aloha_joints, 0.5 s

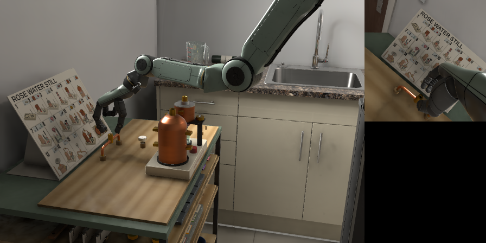R joints 17 26 68 17 -56 -26, 741 -131 962, 5 0 -100, 100 8 5, 32, tips 20 31 149, 31 82 150, 8 81 150, -13 49 80. Torso joints 838. Base. Camera 137 1228 1504, 23 -91 -33, -97 -25 1
[0.296, 0.446, 1.183, 0.289, -0.984, -0.460, 0.28, 0.020, 0.031, 0.149, 0.031, 0.082, 0.150, 0.008, 0.081, 0.150, -0.013, 0.049, 0.080, 0.838, 0.000, 0.000, 0.000]

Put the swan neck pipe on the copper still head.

[0.296, 0.452, 1.101, 0.305, -0.911, -0.487, 0.28, 0.020, 0.030, 0.149, 0.031, 0.082, 0.150, 0.008, 0.082, 0.150, -0.013, 0.049, 0.079, 0.838, 0.000, 0.000, 0.000]
